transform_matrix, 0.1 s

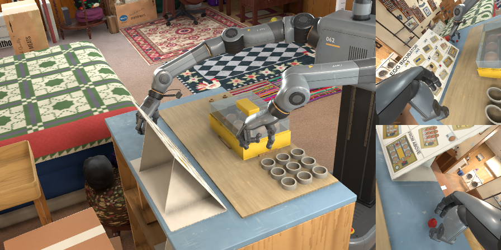R 720 -508 810, 3 -18 -98, 98 20 -1, 37, tips 17 20 124, 26 74 125, 6 74 125, -13 40 67. L 696 53 973, 0 0 -100, -56 83 0, 51, tips 17 -13 124, 27 -80 124, 6 -80 125, -13 -40 67. Base. Camera 1527 763 1704, -54 -67 -51, -75 66 -9
right matrix: -0.196 0.980 0.031 0.720 0.963 0.198 -0.182 -0.508 -0.184 -0.005 -0.983 0.810; gripper: 0.037; thumb: 0.017 0.020 0.124; index: 0.026 0.074 0.125; middle: 0.006 0.074 0.125; ring: -0.013 0.040 0.067
left matrix: -0.831 -0.556 -0.003 0.696 -0.556 0.831 -0.004 0.053 0.005 -0.002 -1.000 0.973; gripper: 0.051; thumb: 0.017 -0.013 0.124; index: 0.027 -0.080 0.124; middle: 0.006 -0.080 0.125; ring: -0.013 -0.040 0.067
base: 0.000 0.000 0.000

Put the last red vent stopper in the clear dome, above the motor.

right matrix: -0.195 0.980 0.032 0.720 0.963 0.198 -0.182 -0.509 -0.184 -0.005 -0.983 0.809; index: 0.026 0.074 0.124; middle: 0.006 0.073 0.125; ring: -0.013 0.040 0.066
left gripper: 0.050; index: 0.026 -0.080 0.124
